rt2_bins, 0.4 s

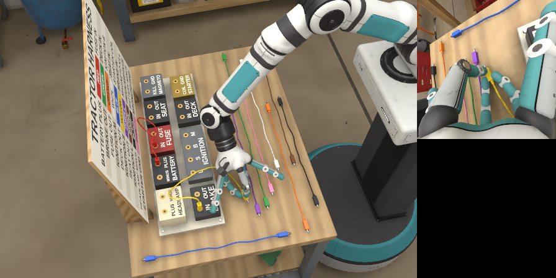R 580 209 23, -19 68 -71, 19 -69 -70, 14, tips 0 -11 141, 111 -36 131, 12 12 144, -12 12 144, -111 -36 131. Base. Camera 732 747 1171, -6 -55 -84, -98 18 -5

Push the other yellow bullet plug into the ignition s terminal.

0 128 128 128 128 128 128 255 128 125 131 122 130 133 129 130 130 127 130 130 134 130 132 128 128 128
